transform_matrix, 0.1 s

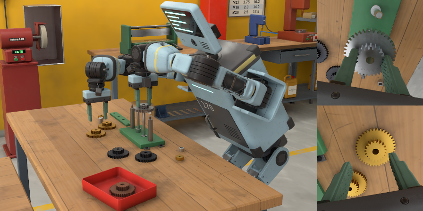R 623 -133 80, 0 0 -100, 100 0 0, 58. L 478 26 163, -1 1 -100, -100 1 1, 38. Base. Camera 1216 1617 643, -44 -86 -27, -89 45 0
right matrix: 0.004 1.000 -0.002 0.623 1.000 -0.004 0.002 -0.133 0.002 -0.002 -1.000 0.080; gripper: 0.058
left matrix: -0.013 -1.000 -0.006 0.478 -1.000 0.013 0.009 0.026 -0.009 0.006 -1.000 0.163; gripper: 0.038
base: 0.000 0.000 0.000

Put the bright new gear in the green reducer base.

right matrix: 0.004 1.000 0.006 0.631 1.000 -0.004 0.004 -0.124 0.004 0.006 -1.000 0.075
left matrix: -0.013 -1.000 -0.006 0.478 -1.000 0.013 0.008 0.026 -0.008 0.006 -1.000 0.164; gripper: 0.000
